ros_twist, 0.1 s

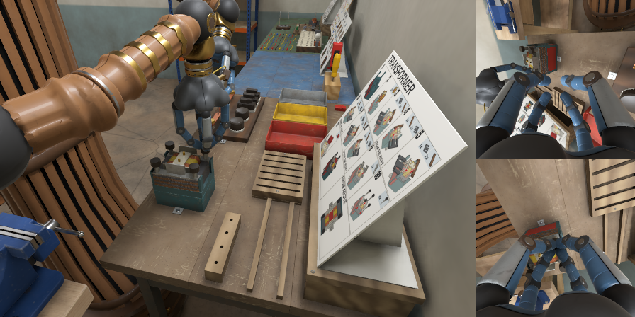R 509 -22 160, 0 0 -100, 55 -83 0, 6, tips 0 -12 176, 14 -1 177, 0 14 177, -15 0 177. L 442 173 205, 6 -70 -71, -75 44 -50, 35, tips 0 28 179, 27 0 179, 0 -28 179, -28 0 178. Base. Camera 788 -573 542, -27 77 -58, 95 32 0

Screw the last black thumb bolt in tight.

right_twist: {linear: {x: 0.002, y: -0.004, z: 0.019}, angular: {x: 0.00, y: 0.01, z: -0.44}}
right_gripper: {position: 0.001}
right_thumb: {thumb_x: 0.000, thumb_y: -0.020, thumb_z: 0.020}
right_index: {index_x: 0.030, index_y: 0.000, index_z: 0.020}
right_middle: {middle_x: 0.000, middle_y: 0.030, middle_z: 0.020}
right_ring: {ring_x: -0.030, ring_y: 0.000, ring_z: 0.020}
left_twist: {linear: {x: 0.000, y: 0.000, z: 0.000}, angular: {x: 0.00, y: 0.00, z: 0.00}}
left_gripper: {position: 0.036}
left_thumb: {thumb_x: 0.000, thumb_y: 0.000, thumb_z: 0.000}
left_index: {index_x: 0.000, index_y: 0.000, index_z: 0.000}
left_middle: {middle_x: 0.000, middle_y: 0.000, middle_z: 0.000}
left_ring: {ring_x: 0.000, ring_y: 0.000, ring_z: 0.000}
cmd_vel: {linear: {x: 0.000, y: 0.000}, angular: {z: 0.00}}
